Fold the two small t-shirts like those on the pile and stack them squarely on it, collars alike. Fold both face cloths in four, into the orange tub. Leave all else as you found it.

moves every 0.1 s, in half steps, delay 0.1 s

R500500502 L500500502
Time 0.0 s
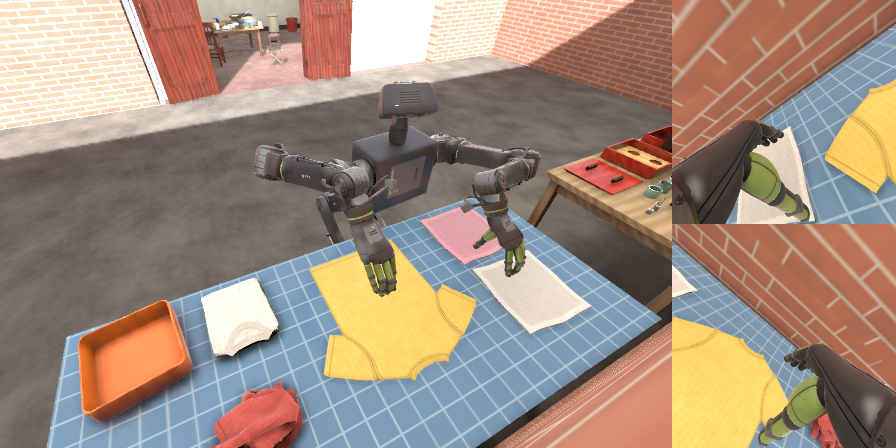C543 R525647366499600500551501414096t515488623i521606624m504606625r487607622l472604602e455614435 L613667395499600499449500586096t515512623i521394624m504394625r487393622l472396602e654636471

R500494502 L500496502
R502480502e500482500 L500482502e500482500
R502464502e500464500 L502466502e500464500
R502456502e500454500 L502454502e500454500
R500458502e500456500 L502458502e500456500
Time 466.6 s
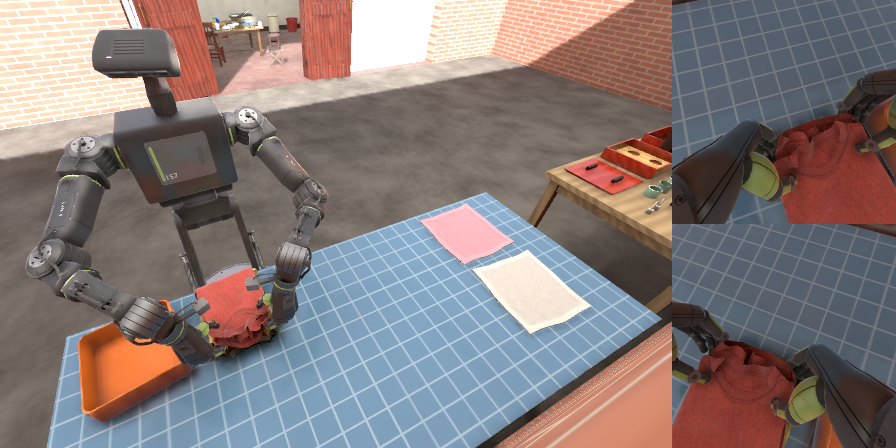C543 R426686345509570571537564432026t515526624i521568625m504567625r488568622l472570609e343636362 L452684359435570530462437568027t515474624i521432625m504432625r488432622l472431609e480647438

R505504491 L505504491
R505502491 L505502491
R505502491 L505502493
R503502491 L505502493
R503504493 L505502491
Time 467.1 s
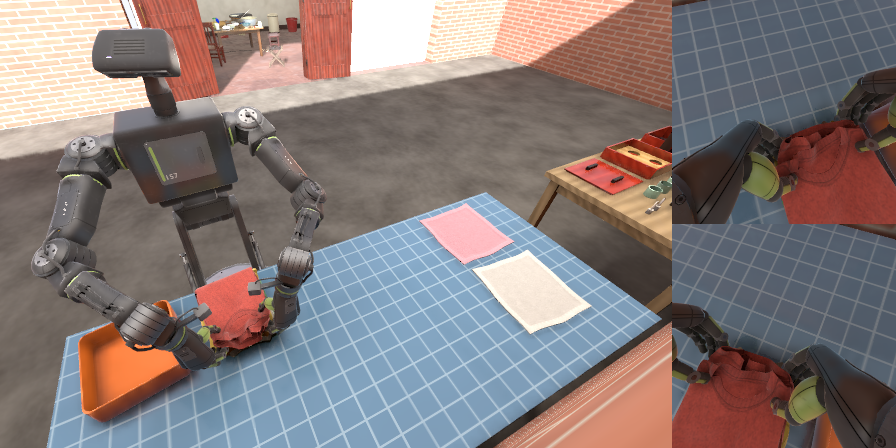C543 R427686342509570571537564432026t515526624i521568625m504567625r488568622l472570609e346635362 L453685357435570530462437568027t515474624i521432625m504432625r488432622l472431609e478646436

R504502497
L500502500
hold
hold
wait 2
R501500496 L501500496
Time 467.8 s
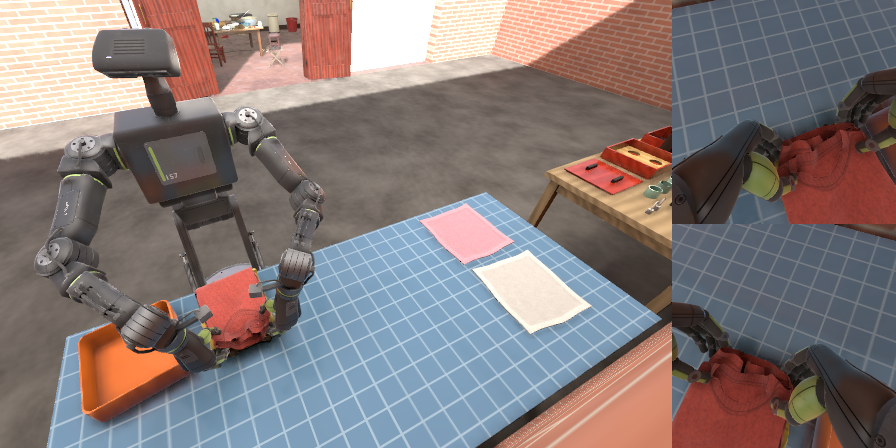C543 R428687341509570571537563432026t515526624i521568625m504567625r488568622l472570609e347635362 L454685356435570530462437568027t515474624i521432625m504432625r488432622l472431609e478645435

R504500489 L504498489
R508498487 L508498485
R508498487498502498500 L508498487
R506498487 L506496487498502500500
R506498487 L506496487
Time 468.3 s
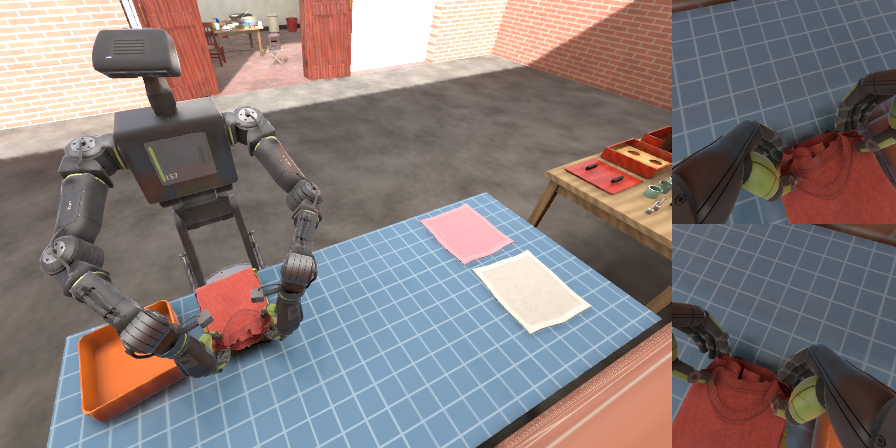C543 R430686337510571570537563431026t515526624i521568625m504567625r488568622l472570609e351634363 L455684352435570530463437568027t515474624i521432625m504432625r488432622l472431609e476643431

R508498488 L508498487
R508498488 L508498487
R506492487498500498500 L508492487498500498500
R506484487496500499500 L506486487495500497500
R506482487496500499500 L506484487495500497500
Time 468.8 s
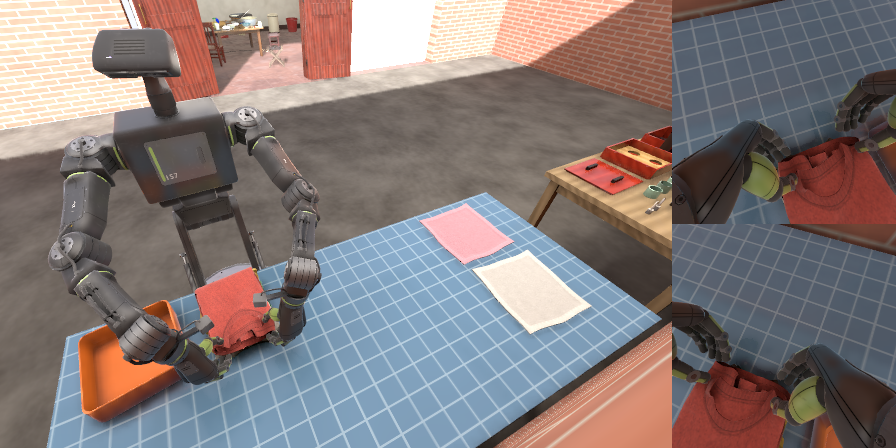C543 R432684333511572569537562431026t515526624i521568625m504567625r488568622l472570609e357631364 L458683348436571529463438569027t515474624i521432625m504432625r488432622l472431609e474639428

R506484489495500497500 L506484489495500497500
R503478493493500497500 L507478493493500497500
R497470496491500495500e478484488 L506470497491500495500
R495466497489500496500 L504468501491498495500
R496466499491500495500 L502468502491500495500
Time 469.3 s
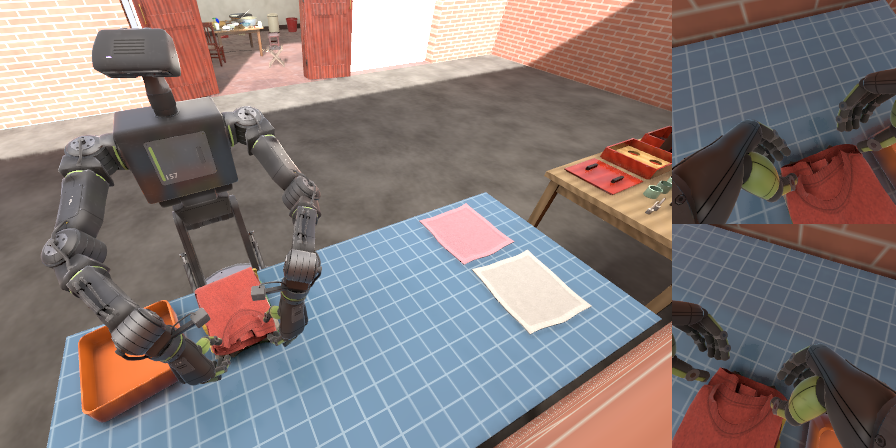C543 R432678331513576564539555427026t515526624i521568625m504567625r488568622l472570609e354627362 L460676346438575524460444573027t515474624i521432625m504432625r488432622l472431609e475637428

R496468499491500493500 L505470503491500495500
R496470499491500493500 L504470501491500495500
R496482499 L502482502493500497500
hold
R500500502
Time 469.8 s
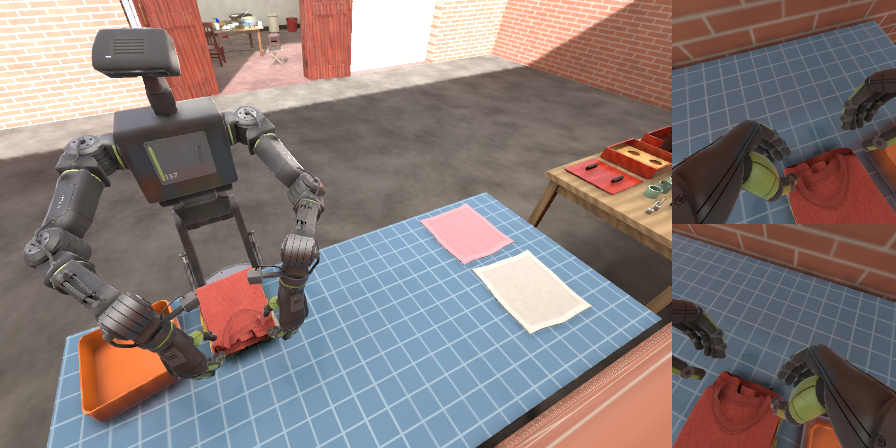C543 R432672330516579560542550424026t515526624i521568625m504567625r488568622l472570609e349626361 L461670345441578519459450576027t515474624i521432625m504432625r488432622l472431609e478636431

hold
hold
hold
R493500509490498502500t500491500i500509500m500510500r500510500l500509500 L496500511496504490500t500509500i500491500m500491500r500491500l500490500e512500512
R487500518480494503500 L493500521491506481500
R482500525474494504500t500492500l500508500 L493500530490508477500
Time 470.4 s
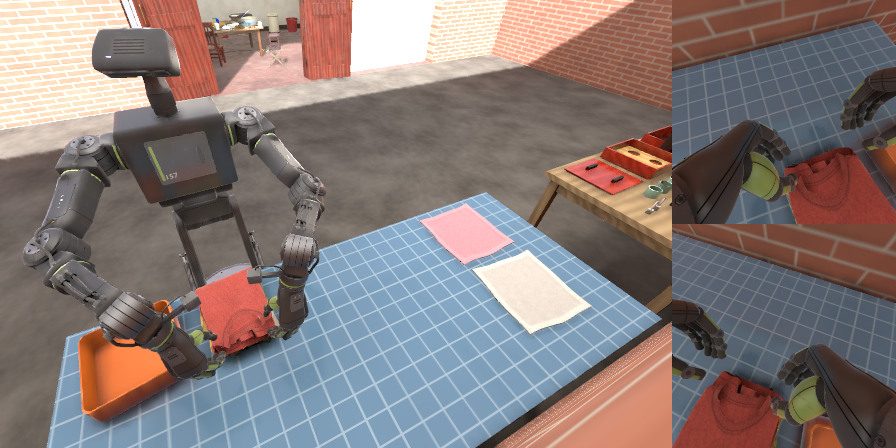C543 R431672331514582556542546422035t515522624i521572625m504572625r487573622l472575609e345626360 L460670347445582519458454578035t515478624i521428626m504428625r488427622l472425609e481637433

R483500529470494505500m500502500l500503500 L491500532490510475500
R481500530468494505500 L489502534487510472500r500499500
R479500530467494508500 L490504536487508470500
R479500532467494508500 L490502536487508468500
R479500534467496508500 L490502536487506468500
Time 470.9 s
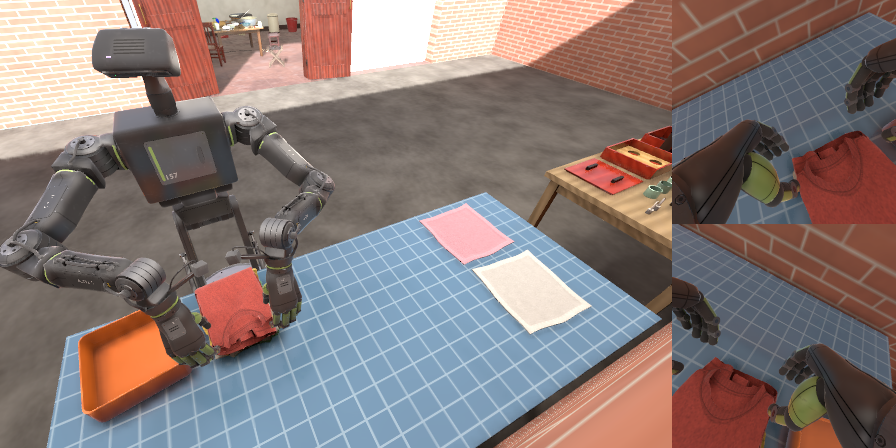C543 R426672337507595531545525414045t515517624i521577625m504577625r488578622l472579609e335625358 L459671355470595512454475585044t515483624i521424625m504423625r488423622l472421609e487640442

R481500532469496507500 L490502536487504470500
R481502530471498507500 L491502534488504474500
R484502525473500507500 L493504530490504475500
R485502521477500506500e498490498 L492504524492502479500
R492500513 L494502515496500488500
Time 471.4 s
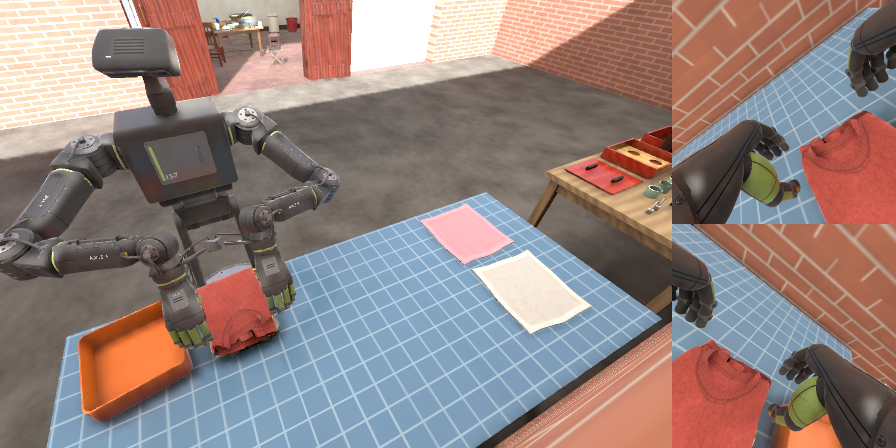C543 R421672344501600503546502411045t515517624i521577625m504577625r488578622l472579609e332624358 L458672363497600501454497589045t515483624i521424625m504423625r488423622l472421609e490642447

R497500505496500501500 L499500506499500496500
hold
hold
L498500500
hold
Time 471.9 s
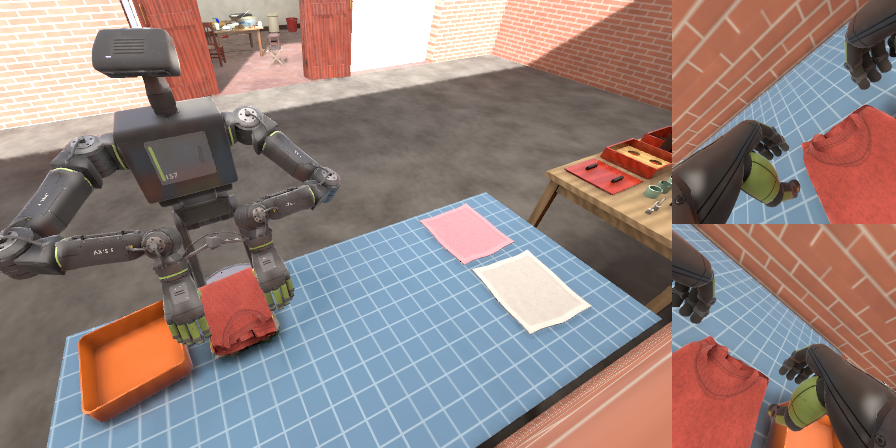C543 R420672344500600499546499411045t515517624i521577625m504577625r488578622l472579609e332623358 L458672364500600500454500589045t515483624i521424625m504423625r488423622l472421609e490642447

B500501500
B500505500
B499510500
B499514500
B499519499
B499524499
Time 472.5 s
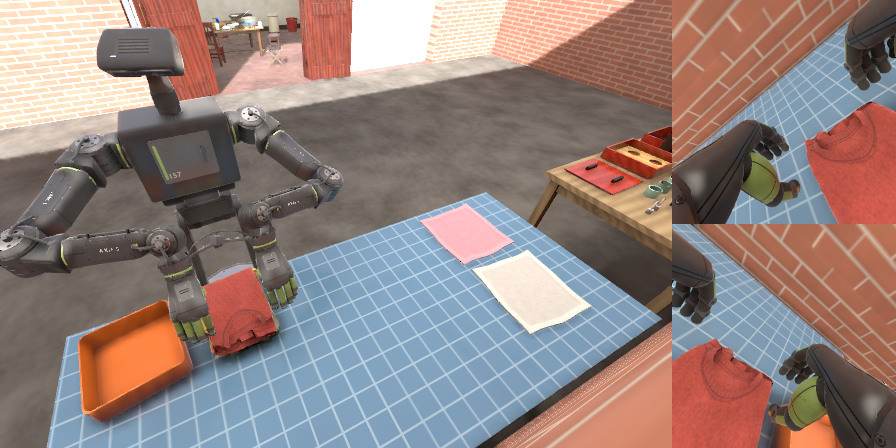C543 R424672347500600499546499411045t515517624i521577625m504577625r488578622l472579609e337623361 L462672367500600500454500589045t515483624i521424625m504423625r488423622l472421609e495642450

B499528499
B498533500
B498537499
B498541499
B498545499
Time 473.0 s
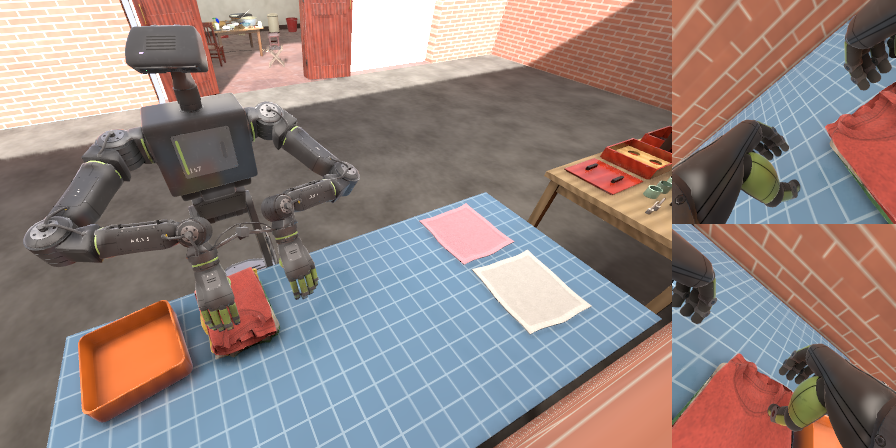C543 R439672355500600499546499411045t515517624i521577625m504577625r488578622l472579609e352623370 L476672375500600500454500589045t515483624i521424625m504423625r488423622l472421609e511642459

L500502502 B498548499
B497551499
B497555499
B497558498
B497560498
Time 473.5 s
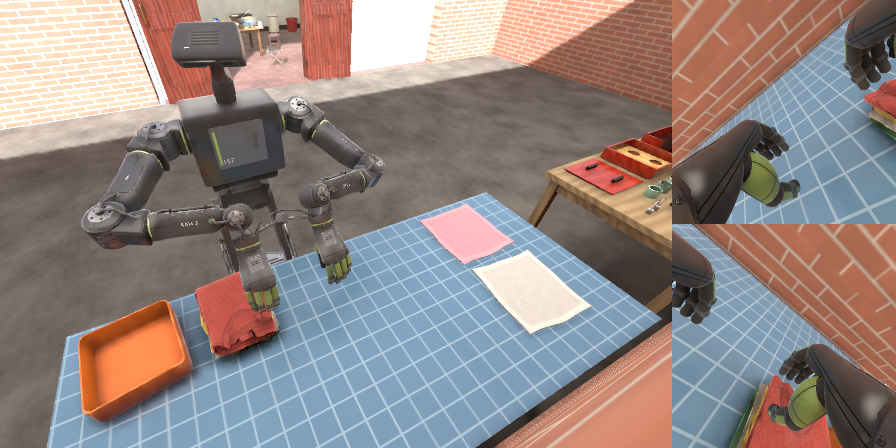C543 R462672369500600499545499411045t515517624i521577625m504577625r488578622l472579609e377623385 L500672389500600500454500589045t515483624i521424625m504423625r488423622l472421609e536642473

B497563498
B497565499
B497567499
B497567498
B496569498
